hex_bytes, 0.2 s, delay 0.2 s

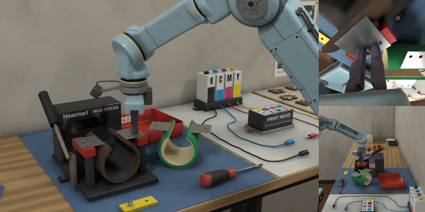R -59 372 987, 0 100 0, -7 0 100, 10. Camera 497, 0 31 95, 100 0 0

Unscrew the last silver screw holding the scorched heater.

8167F47FF7F980226FFFF
